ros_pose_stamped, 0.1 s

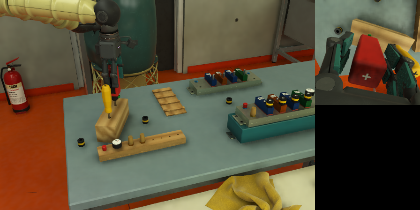R 678 -178 183, -1 0 -100, 90 -44 -1, 60. Base. Camera 1681 -320 677, -82 25 -52, 30 95 -2
pose: {position: {x: 0.6782, y: -0.1778, z: 0.1830}, orientation: {x: -0.849, y: -0.528, z: 0.003, w: 0.002}}
gripper: {position: 0.0602}
base: {forward: 0.0000, left: 0.0000, turn_left: 0.000}

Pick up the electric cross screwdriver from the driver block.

pose: {position: {x: 0.6775, y: -0.1785, z: 0.1656}, orientation: {x: -0.849, y: -0.528, z: 0.002, w: 0.002}}
